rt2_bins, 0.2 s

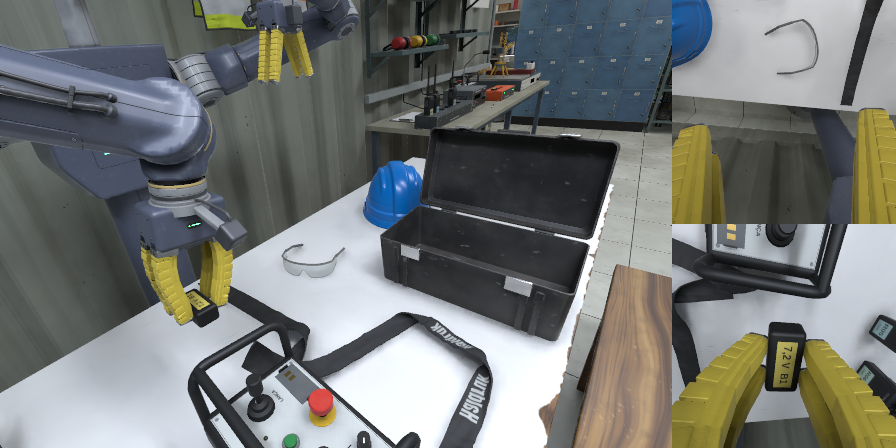R 572 -184 234, -2 -14 -99, -8 -99 14, 27. L 358 267 471, 0 0 -100, 17 -99 0, 110. Camera 965 -349 536, -56 69 -46, 80 60 -8

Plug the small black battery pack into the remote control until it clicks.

0 161 144 127 128 127 122 246 128 128 128 128 128 128 0
